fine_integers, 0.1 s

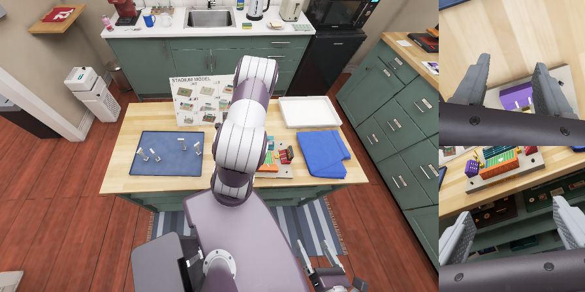R 250 -88 194, 29 87 -39, 90 -38 -19, 94. L 149 427 151, -21 26 -94, 78 62 0, 52. Base. Head 67 60. Camera -50 45 862, 20 47 -86, 92 -38 0
25027,-8754,19410,-18579,-10661,-10512,9400,14942,42651,15147,-12331,-25496,-2066,5184,0,0,0,11768,10454

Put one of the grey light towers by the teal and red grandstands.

25010,-8772,19408,-18589,-10674,-10528,9400,9572,44681,15286,-9723,-26128,-1736,5184,0,12,1,11747,10457
